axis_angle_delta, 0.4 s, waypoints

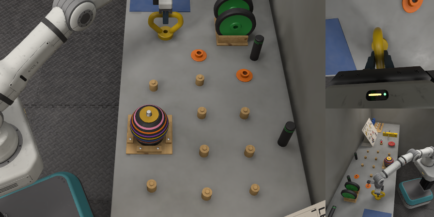R 762 252 951, 1 0 -100, -43 -90 0, 21. Camera 256 -772 2041, 24 50 -83, 90 -43 0

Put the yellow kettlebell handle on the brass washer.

position: -2.0 -2.9 3.7; rotation: 0.06 0.02 -1.00 6.6; gripper: 0.0
